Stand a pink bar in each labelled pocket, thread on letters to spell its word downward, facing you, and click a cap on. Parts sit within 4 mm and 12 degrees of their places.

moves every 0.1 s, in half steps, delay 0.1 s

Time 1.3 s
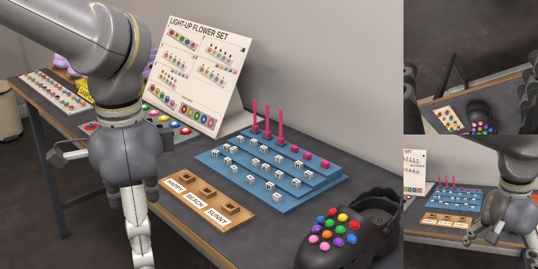C528 R466613395500600500480500598152t500408676i530590678m500590678r470590678e378515431

B529500502
B543500501
B551500501
B554500501
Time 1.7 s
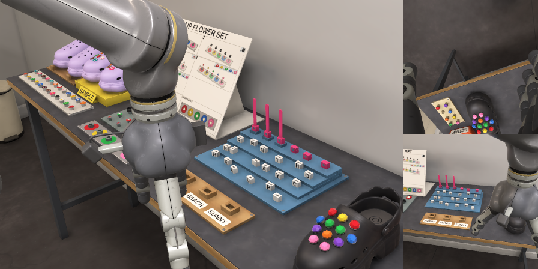C528 R480613398500600500480500598152t500408676i530590678m500590678r470590678e389515433

B551500501
B543500501
B530500501
B514500501
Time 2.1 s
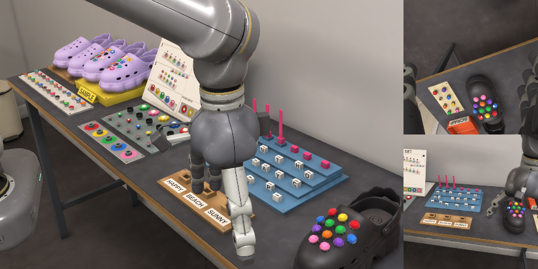C528 R501613403500600500480500598152t500408676i530590678m500590678r470590678e411515438

B509500503
B518500507
B529500510
B530500511
